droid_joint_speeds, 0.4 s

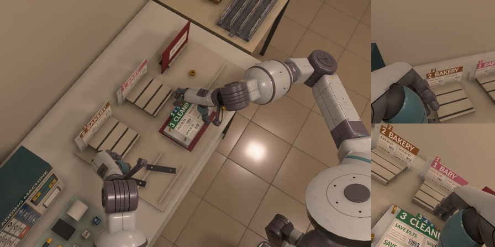R joints 112 44 -65 122 54 -91 63, 719 -89 84, 3 2 -100, 99 11 4, 119, tips 22 -12 152, 30 128 154, 6 128 155. L joints 113 64 -52 112 81 -78 63, 741 262 208, -2 -46 -89, -99 -14 9, 16, tips 21 -40 153, 30 -76 154, 6 -76 154. Torso joints 282. Base. Camera 413 494 1386, 20 -37 -91, -76 -64 9

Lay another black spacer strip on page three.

[0.01, 0.00, 0.02, 0.00, 0.03, 0.01, -0.04, 0.01, 0.000, 0.006, 0.001, 0.000, -0.007, 0.000, 0.000, -0.004, 0.000, 0.00, -0.02, 0.00, -0.04, -0.01, 0.00, -0.02, 0.86, 0.000, 0.000, 0.000, 0.000, 0.000, 0.000, 0.000, 0.000, 0.000, 0.000, 0.000, 0.000, 0.000]
